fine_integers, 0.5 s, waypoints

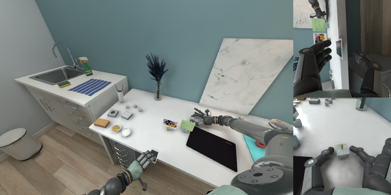R 538 -615 21, 72 56 -40, 65 -76 10, 41, tips 0 -31 145, 23 103 129, 0 28 146, -23 99 132. L 380 -149 -1, 32 -90 -31, -11 29 -95, 57, tips 0 38 145, 23 -36 147, 0 -36 147, -23 -36 147. Camera 136 -35 652, 76 -30 -57, -36 -93 0
53804,-61547,2146,-22264,-9019,-15142,4066,0,-3066,14490,2303,10278,12889,0,2770,14648,-2303,9905,13233,38046,-14945,-54,-4185,23566,-17166,5716,0,3847,14500,2303,-3637,14688,0,-3639,14688,-2303,-3641,14688

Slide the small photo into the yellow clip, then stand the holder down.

53782,-61528,2196,-22265,-9017,-15142,2379,0,-2171,14487,2303,10264,12901,0,1848,14647,-2303,10216,12938,37815,-15380,376,-3625,20403,-20334,3999,0,2970,14504,2303,-2632,14694,0,-2634,14694,-2303,-2636,14694
